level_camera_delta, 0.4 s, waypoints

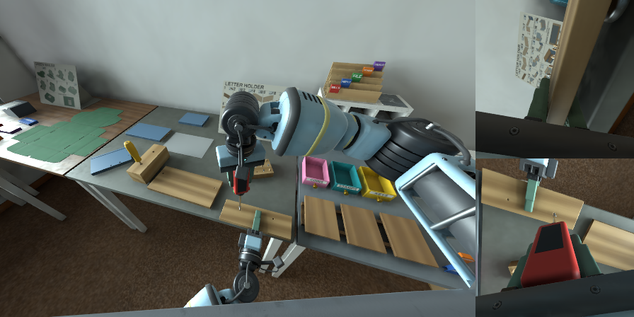R 7 365 282, 0 100 1, -97 0 -24, 42. L 73 551 263, 25 -1 97, 0 100 1, 16. Base. Head -3 45. Camera 1345, 0 70 71, 100 0 0

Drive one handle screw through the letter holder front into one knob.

R499500499500500500490 L500500500500500500484 B500500500
